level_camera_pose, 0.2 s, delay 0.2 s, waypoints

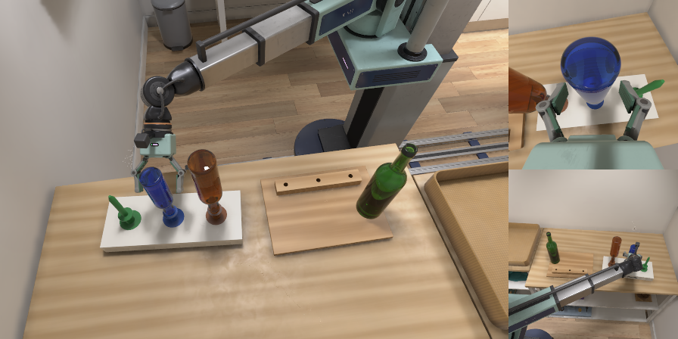R -232 656 352, -1 62 -79, -100 0 2, 85. Camera 854, -1 85 53, 100 1 0
R442664338499562421400500502085

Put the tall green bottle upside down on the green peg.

R450654353499562421400500502096
